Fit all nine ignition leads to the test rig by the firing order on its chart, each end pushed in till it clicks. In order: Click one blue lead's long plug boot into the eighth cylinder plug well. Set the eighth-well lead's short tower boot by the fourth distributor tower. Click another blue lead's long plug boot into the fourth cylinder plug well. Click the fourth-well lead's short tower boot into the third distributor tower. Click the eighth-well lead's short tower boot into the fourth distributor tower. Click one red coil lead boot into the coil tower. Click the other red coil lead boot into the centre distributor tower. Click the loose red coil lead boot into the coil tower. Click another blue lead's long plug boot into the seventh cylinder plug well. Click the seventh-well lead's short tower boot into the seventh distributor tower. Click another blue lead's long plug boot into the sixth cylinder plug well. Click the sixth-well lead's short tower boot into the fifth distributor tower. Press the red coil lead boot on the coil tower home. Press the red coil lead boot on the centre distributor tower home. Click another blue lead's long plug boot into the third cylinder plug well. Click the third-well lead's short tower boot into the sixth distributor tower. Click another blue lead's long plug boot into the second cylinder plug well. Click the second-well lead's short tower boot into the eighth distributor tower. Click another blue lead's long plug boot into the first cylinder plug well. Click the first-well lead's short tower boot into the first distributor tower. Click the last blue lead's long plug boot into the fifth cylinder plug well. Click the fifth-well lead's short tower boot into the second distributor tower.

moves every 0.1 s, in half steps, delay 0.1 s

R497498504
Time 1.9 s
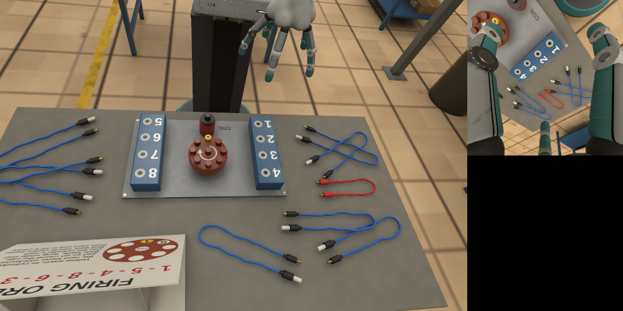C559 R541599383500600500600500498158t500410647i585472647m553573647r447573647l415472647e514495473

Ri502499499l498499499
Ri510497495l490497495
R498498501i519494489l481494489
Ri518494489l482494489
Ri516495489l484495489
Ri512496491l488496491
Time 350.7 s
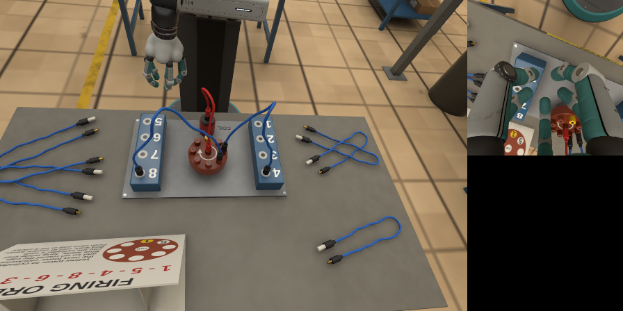C559 R458643398490599495583506445038t500473647i526492647m516522647r484522646l474492647e481499460

R426510499502524495500
R461504501499512498500
hold
R501498502
hold
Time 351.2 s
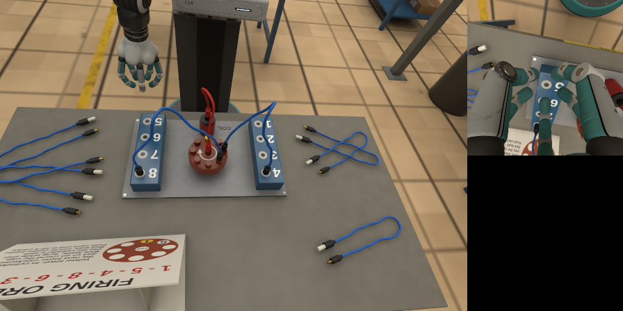C559 R448644398492600496577504436038t500473647i526492647m516522647r484522646l474492647e476501458

hold
hold
hold
R501498502
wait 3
Rt500497501i505499502m502502501r498503501l496499502
Rt500482505i520494505m511515505r490515505l481494505
Rt500461505i558481500m523532505r476533505l442481500
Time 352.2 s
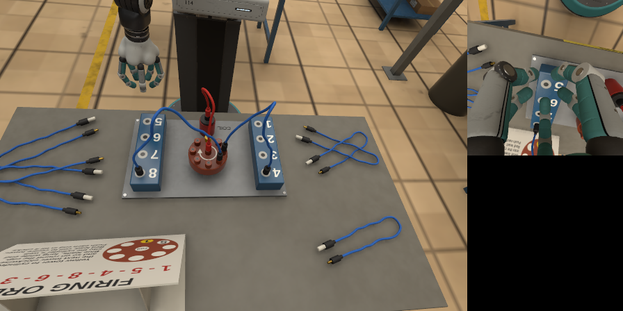C559 R448644397492600496577504436042t500471647i528491648m517523647r483523647l472491648e476501458

Rt500450500i575475485m529540500r470542500l424475485
Rt500457495i563479478m527537495r474536495l437479478
Rr484522494
Rt500489497m508511496l488496490
Ri506498495l493498494
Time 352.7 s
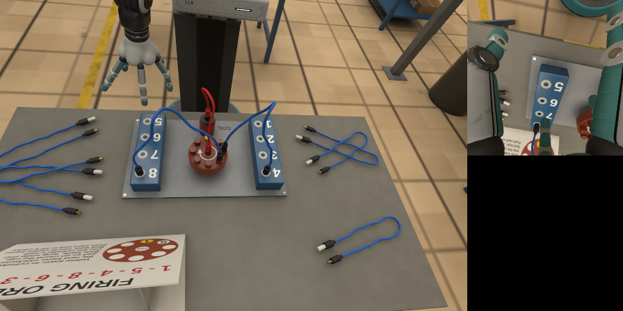C559 R448644397492600496577504436156t500414648i607465634m550569648r450569648l394465635e476501458

hold
Rl496499496
R487506500500502500500t500507500m498497500r502497500l498499498
R463516493501506497500t500510500m496494500r504494500
R436530487501510497500t500511500m494492500r506492500l499500499
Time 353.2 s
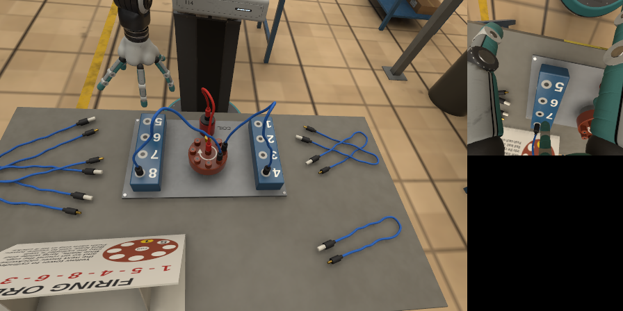C559 R446645397492600497576504435158t500414647i613463629m551571647r449571647l388463630e473503455

R411542481501514497500t500509500m494492500r506491500
R398548479501514497500t500507500m494492500r506491500
R393550477500516496500t500505500m494492500r506491500
R393550477500516496500t500505500m494491500r507491500
R394552479501516497500t500505500m493491500r507491500
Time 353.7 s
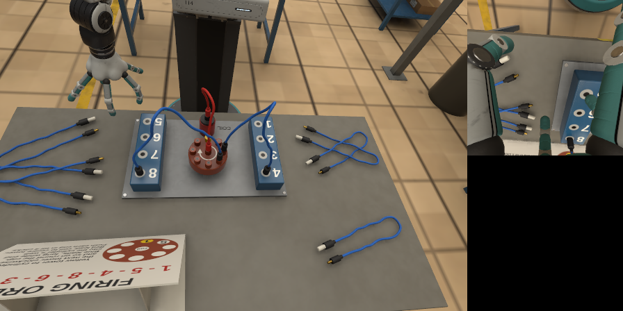C559 R423657392496600499568502426129t500427647i613463629m543559647r457558647l387464629e459513445

R394550479501516497500t500506499m493491500r507491500
R396550478501516497500t500507500m493491500r507491500
R407544479499514498500t500508500m493491500r507491500
R428534484499512498500t500508500m493491500r507491500
R455520491t500509500m493490500r507491500
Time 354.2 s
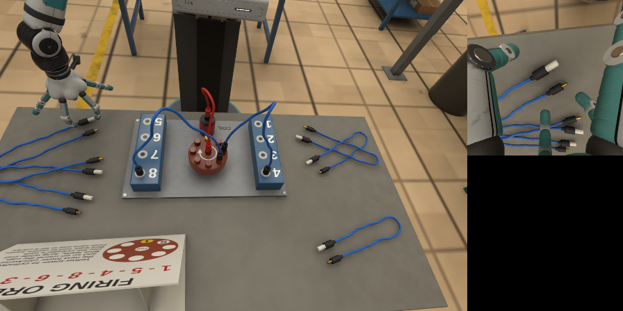C559 R393672385500600501555500417097t500438647i613463629m532544647r469543647l387463629e439537437

R483506497t500508500m493490500r507490500
Rt500509500m493490500r507490500
Rt500510500m493490500r507490500
Rt500510500m493491500r507490500
Rt500511500m493491500r507490500
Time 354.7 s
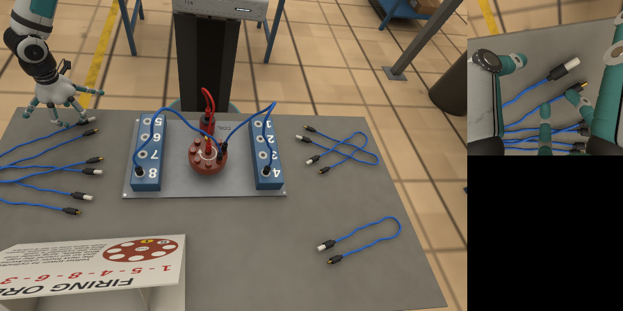C559 R389674384500600500554500416064t500452647i613463629m521530647r479529647l387463629e437539437

Rt500511500m493491500r507490500
R503498501t500511500m497495500r503495500
R503498501500502500500t500511500m497494500r503495500
Rt500511500
Rt500506499m498497499
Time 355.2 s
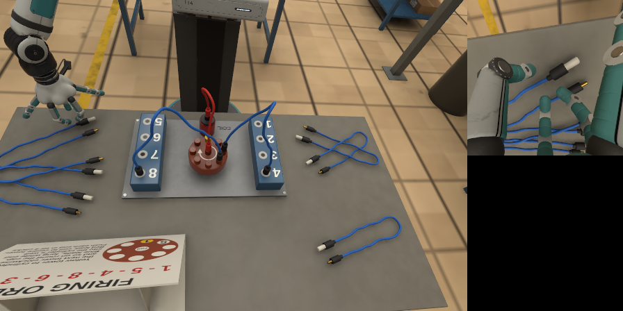C559 R389674384500600500553500415036t500470647i613463629m514519647r486519647l387463629e437539436

Rt500506499
R505500502t500503499m498498499r502498499
R518510505t500501500m499500500r500500499
R529522506t500502500
R528528506498500501500t500505498i499501501m498497498r502497498l502500502
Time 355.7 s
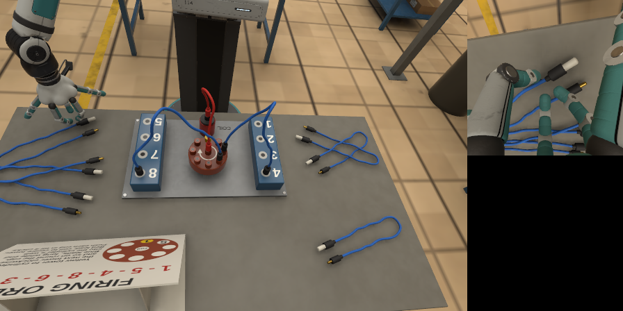C559 R391676384500600500553500415027t500476646i613463629m512517646r488516646l387463629e438539436

R518528505t500500501i500501500m501500500r500501500l500499500
R509526505t500501500m500499500r501500500l501500500
R504524503t500505498i497501502m497496498r503497498l502501501
R503514501t500500501i500499499m501501501r499501501l499500499
Rt500499501i501499499
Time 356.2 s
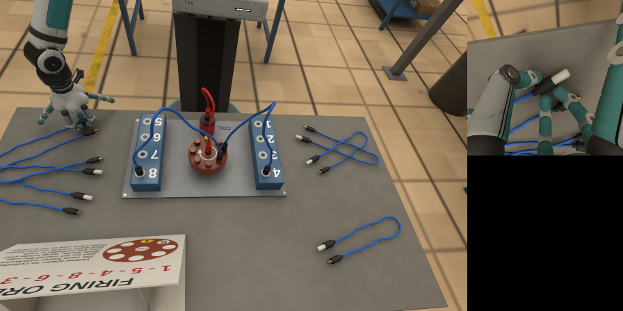C559 R395683385500600500553500415021t500481645i611465631m511514645r490515645l389464631e438542434

Rt500497502m502504502
Rt500497501m502503501
Rt500500501m500500501r500500501
Rt500504501m498497501r502497501
Rt500508500m497496500
Rt500505500m497496500r503495500
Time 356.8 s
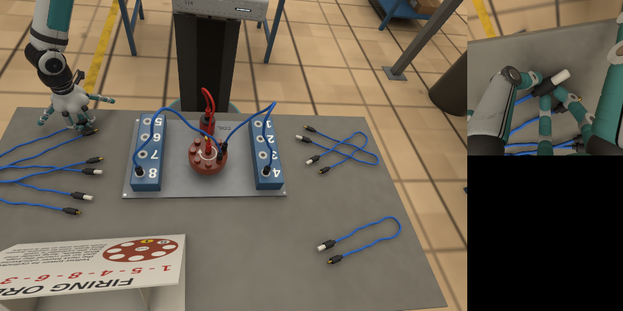C559 R395683384500600500553500415023t500481647i613463629m512516647r489516647l387463629e438542434

Rt500502498m498498498r502497498
Rt500506496i497501503m496494496r504494496l503501503
R502502504t500511493i494502505m494491494r506491494l506502505
R502492504t500513493i494502505r506491494l506502505
R502478504i494502505l506502505
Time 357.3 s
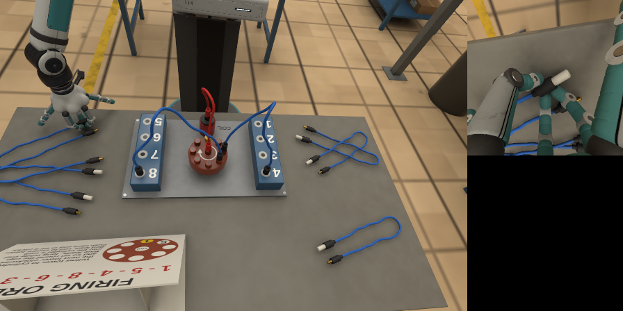C559 R395683385500600500553500415018t500483646i609465632m509514646r490514646l391464632e438542434

R501458502i494502505l506502505
R501446502i494502505l506502505
R501440502i494502504m495491495l506502504
R501446502i494502504l506502504
R501466502i494502504l506502504
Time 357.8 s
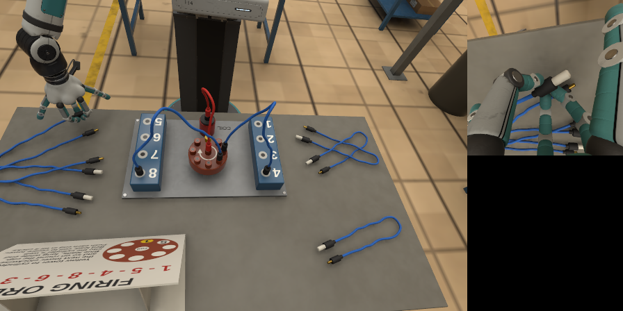C559 R395672385500600500553500415017t500483646i601467639m509513646r491514646l399467638e440535437

Ri493502504r504491495l507502504
hold
hold
R526486498511508513500i497501501m496491495l503501502
R553476494520516523500
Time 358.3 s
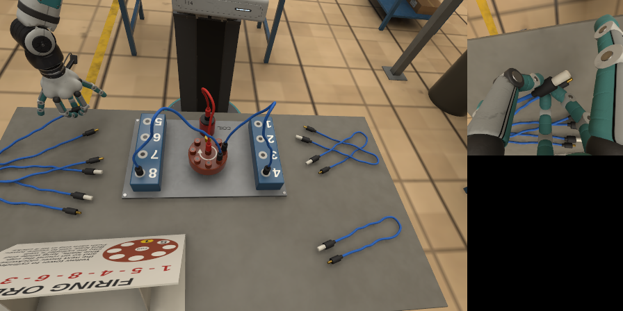C559 R395668385499600501552501415017t500483646i593470644m509513646r491514646l407469643e444531437

R569470491517520534500i497501501l502501501
R570470493510518539500
R571470494506516539500
R569472495494514538500
R567474496484510537500l501501500
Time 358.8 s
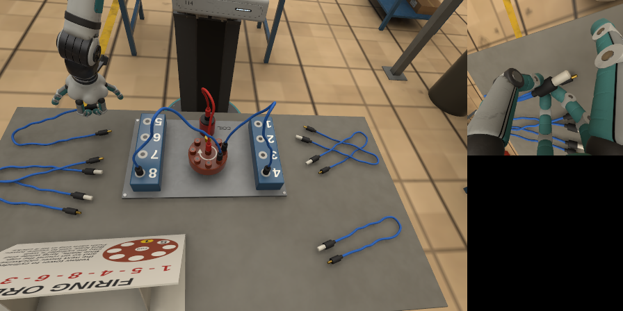C559 R412660383468594514533525409017t500483646i589471645m509513646r491514646l410470645e463522433

R565474497479508535500
R561476497475504530500
R556480497469500524500
R553484499467498519500
R542508499472498511500
